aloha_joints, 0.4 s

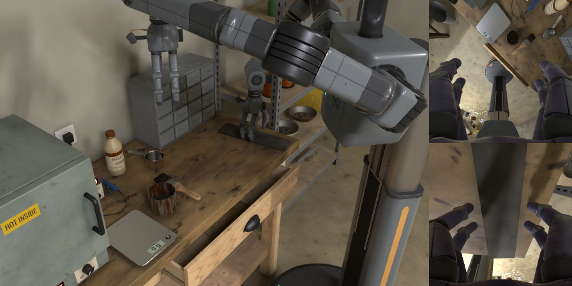R joints 35 114 -87 115 -90 37 -52, 261 -527 917, 0 0 -100, -60 -80 0, 104, tips 22 -62 176, 22 62 176, -22 62 176, -22 -62 176. L joints 124 21 -107 70 -59 97 -43, 617 -3 1408, 0 0 -100, 0 -100 0, 151, tips 22 88 176, 22 -88 176, -22 -88 176, -22 88 176. Torso joints 814. Camera 583 1065 1889, -7 -84 -54, -99 10 -2
[2.158, 0.359, -1.869, 1.221, -1.034, 1.694, -0.758, 1.00, 0.022, 0.088, 0.176, 0.022, -0.088, 0.176, -0.022, -0.088, 0.176, -0.022, 0.088, 0.176, 0.609, 1.992, -1.526, 2.004, -1.565, 0.651, -0.913, 0.69, 0.022, -0.062, 0.176, 0.022, 0.062, 0.176, -0.022, 0.062, 0.176, -0.022, -0.062, 0.176, 0.814]

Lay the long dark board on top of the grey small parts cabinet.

[2.158, 0.359, -1.869, 1.221, -1.034, 1.694, -0.757, 1.00, 0.022, 0.088, 0.176, 0.022, -0.088, 0.176, -0.022, -0.088, 0.176, -0.022, 0.088, 0.176, 0.600, 1.972, -1.523, 1.994, -1.588, 0.649, -0.882, 0.69, 0.022, -0.061, 0.175, 0.022, 0.062, 0.176, -0.022, 0.061, 0.175, -0.022, -0.062, 0.176, 0.814]
